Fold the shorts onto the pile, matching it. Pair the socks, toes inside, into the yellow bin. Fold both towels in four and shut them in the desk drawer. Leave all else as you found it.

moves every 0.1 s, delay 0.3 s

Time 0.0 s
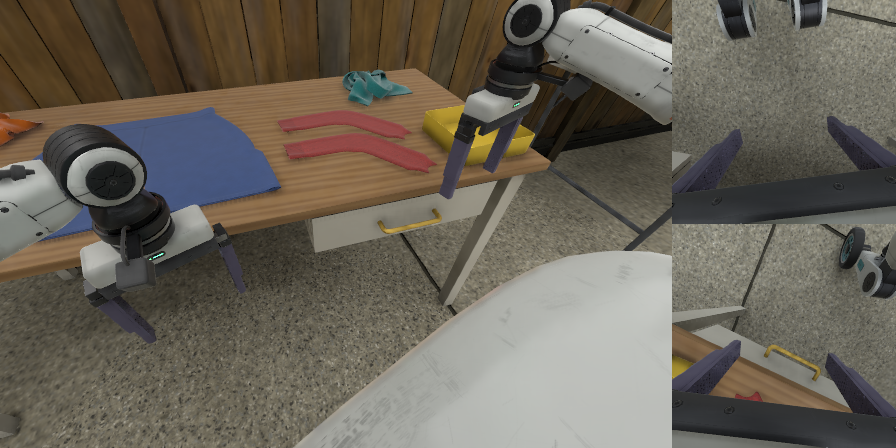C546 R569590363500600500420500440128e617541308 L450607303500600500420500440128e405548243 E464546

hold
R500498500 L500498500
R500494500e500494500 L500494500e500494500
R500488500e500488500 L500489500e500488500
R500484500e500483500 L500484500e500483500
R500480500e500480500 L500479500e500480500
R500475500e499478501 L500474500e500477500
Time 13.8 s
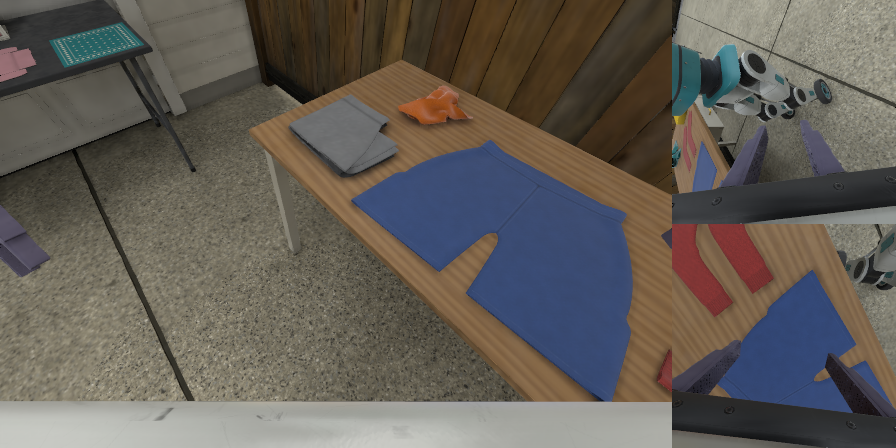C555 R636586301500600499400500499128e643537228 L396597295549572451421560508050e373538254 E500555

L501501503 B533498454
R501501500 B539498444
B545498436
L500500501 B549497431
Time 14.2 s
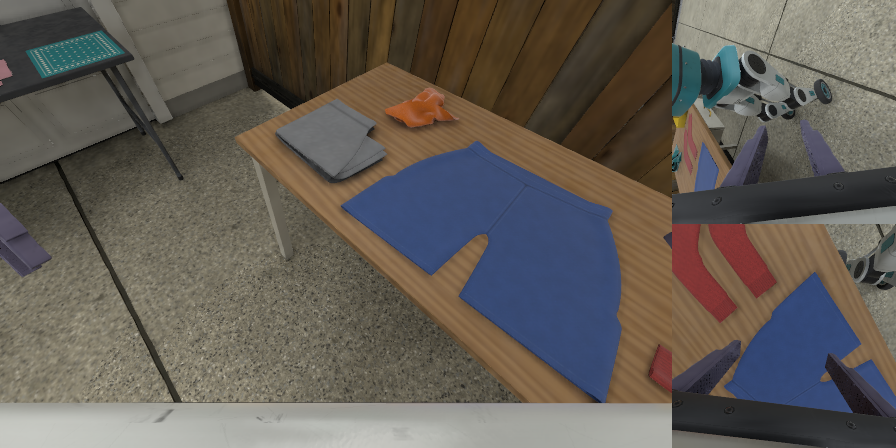C555 R637586301500600500400500499128e643538228 L396596295549572451421560509050e373538255 E500555

B550497428
R501501500 L501500501 B550496427
B549496428
B547497432
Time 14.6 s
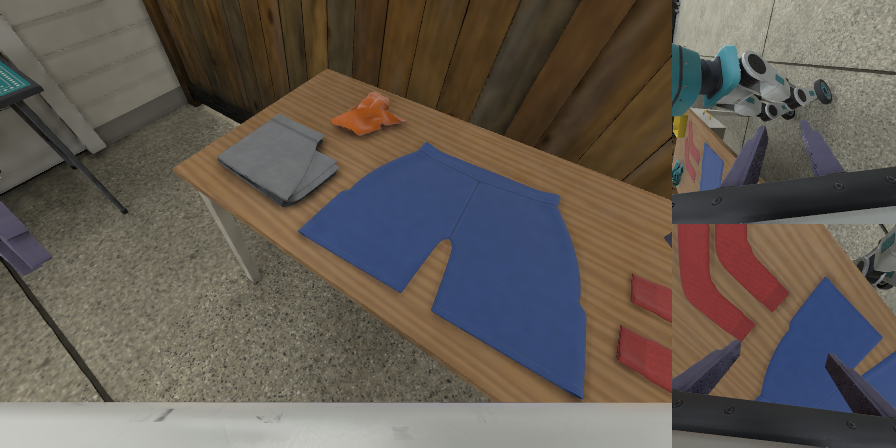C555 R637586300500600500400500499128e643538228 L396596296549572451421561509050e373538255 E500555

B542498438
B537498447
L500499498501500500500 B530499457
B522499468
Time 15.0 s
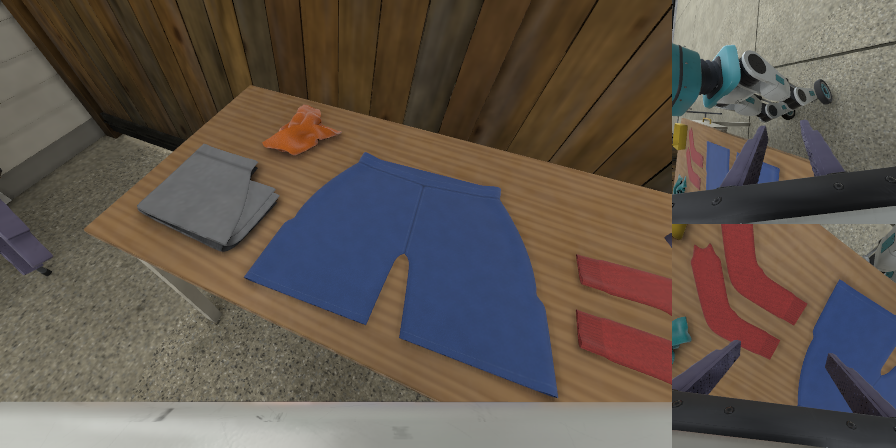C555 R637587300500600500400500499128e642538227 L396596296549572450421560509050e373538255 E500555

R499499500 B513499480
L499500498
R499499500
hold
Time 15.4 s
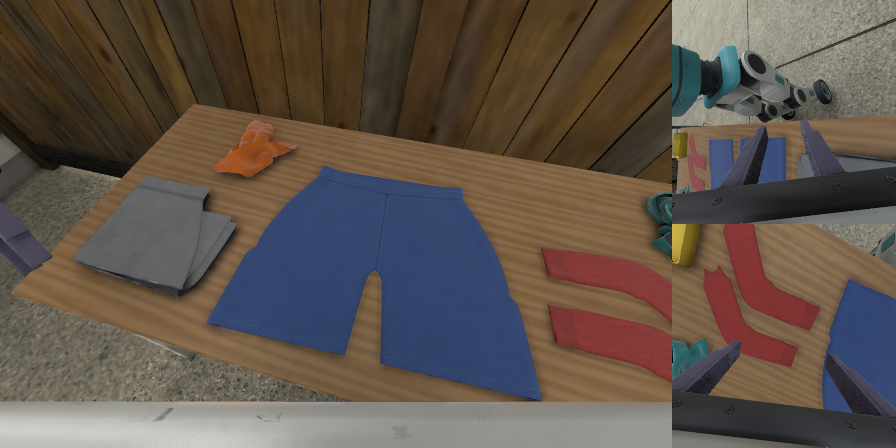C555 R637587300500600500400500499128e642538227 L396596295549572450421560509050e373538255 E500555

R500500500 L500500500
hold
hold
hold
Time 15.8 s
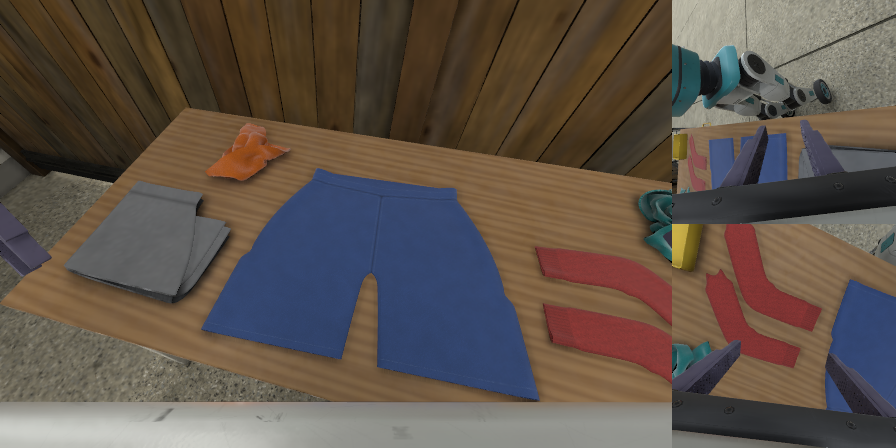C555 R637586301500600500400500499128e642537228 L396596295549572451421560509050e373538255 E500555

R500501500 L500501500
R500505500e500505500 L500505500e500505500
R500513500e500513500 L500513500e500513500
R500520500e500519500 L500520500e500519500
R500525500e500521499 L500525500e500522501
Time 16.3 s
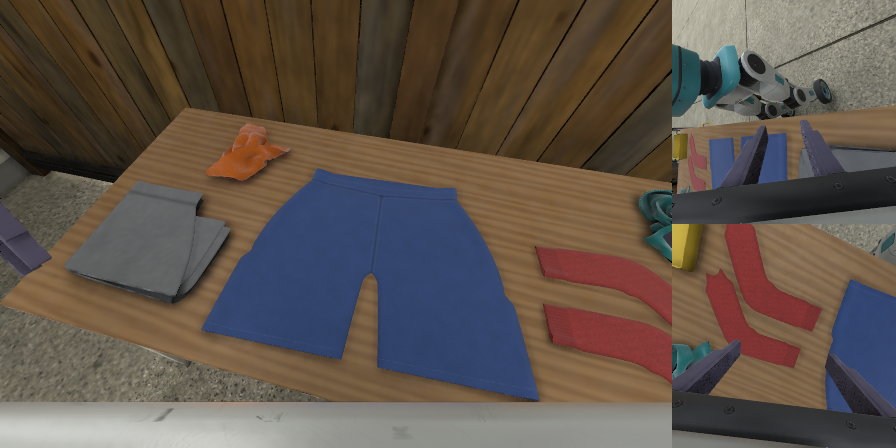C555 R637587301500600500400500499128e642537228 L396596295549572451421560509050e373538255 E500555

R500524500e500521499 L500524500e500521501
R500521500e500521500 L500521500e500520500
R500520500e500521500 L500520500e500521500
R500520500e500520500 L500520500e500521500
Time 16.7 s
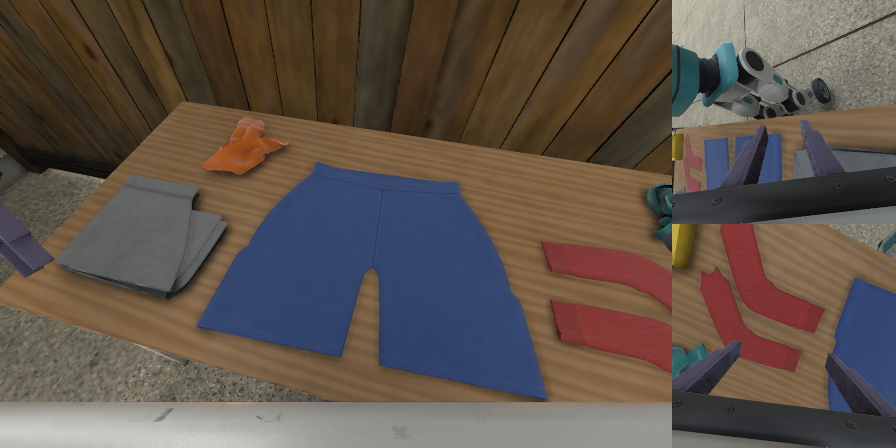C555 R637588301500600500400500499128e642538228 L396598295549572451421560509050e373539255 E500555

R500519500e500520500 L500519500e500519500
R500514500e500519501 L500515500e500518499
R500507500e500512502 L500507500e500512499
hold
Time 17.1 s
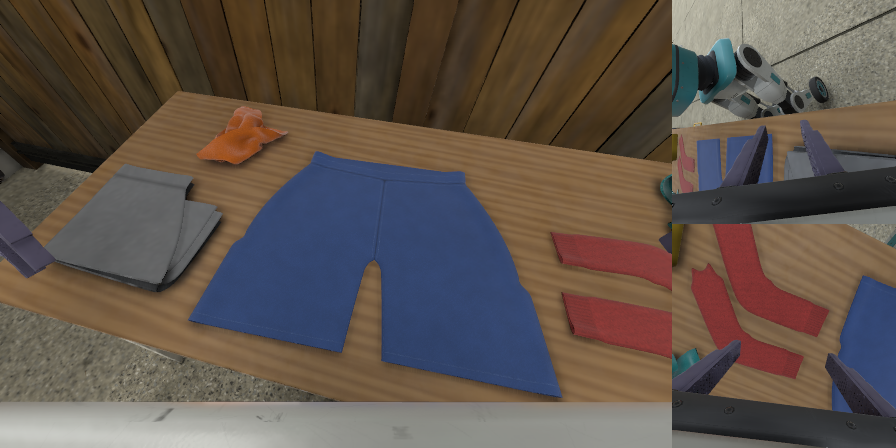C555 R637588301500600500400500499128e642538228 L396598295549572451421560509050e373539255 E500555

hold
hold
hold
hold
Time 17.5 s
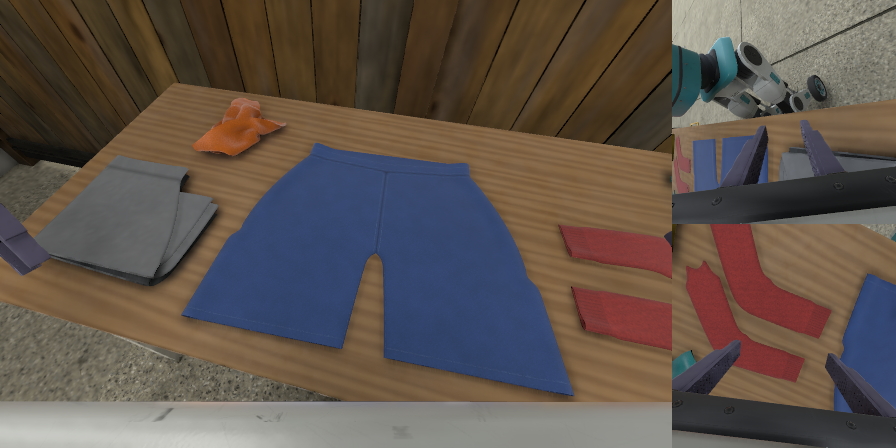C555 R637586301500600500400500499128e642537228 L396596295549572451421560509050e373538255 E500555

hold
R500501500500501500500
R500502501501502501500
R501503501502503501500
R501504501502505501500
R500505502503506502500
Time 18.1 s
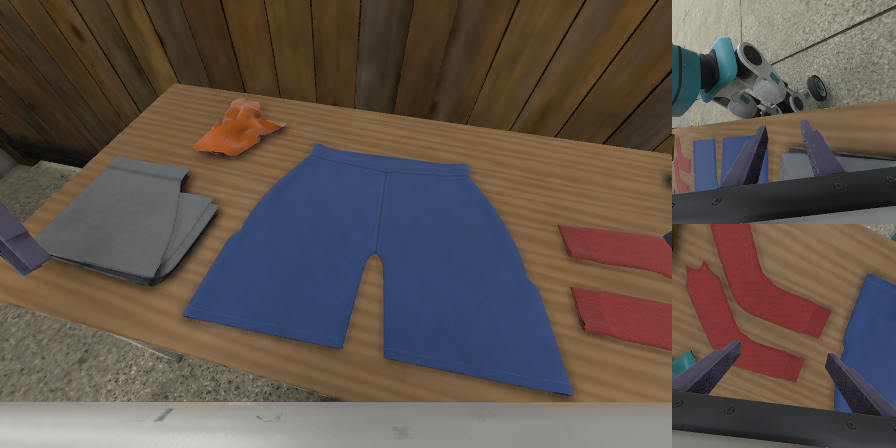C555 R637587301500600500400500500128e642537228 L396596295549572451421560509050e373538255 E500555

R500506503503507503500e499511496
R499507504503507503500e499513496
R497508506504508504500e498517498
R495509508505509504500e498517497
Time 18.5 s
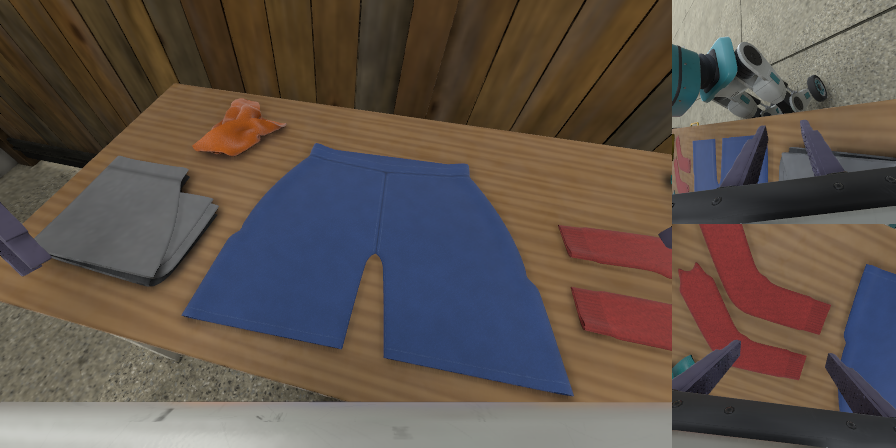C555 R637588301498600503400498507128e642540226 L396596295549572451421560509050e373538255 E500555

R492511510505509505500e498517499
R489512512505509506500e497519500
R486510516505508507500e495523505
R482510519505508507500e494524508
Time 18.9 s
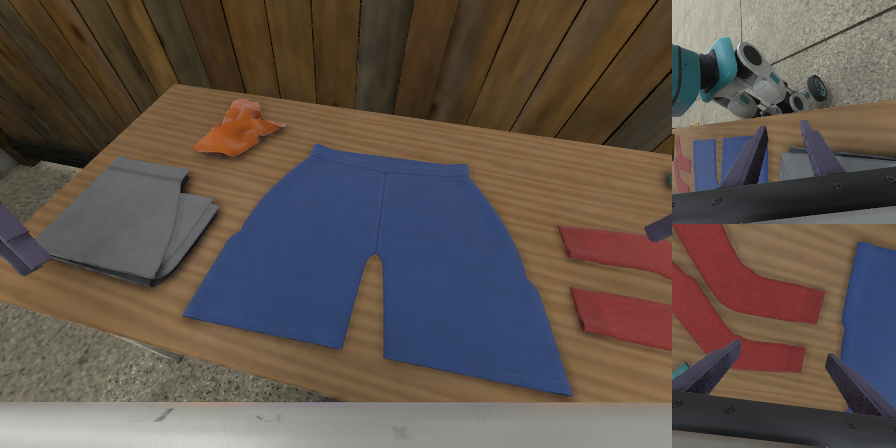C555 R636592304493599510402491519128e642546225 L396597295549572451421560509050e373538255 E500555

R478509523506508508500e494522509
R473507526506507509500e493522512
R468504530506506509500e491524517
R463501533507505509500e489524521
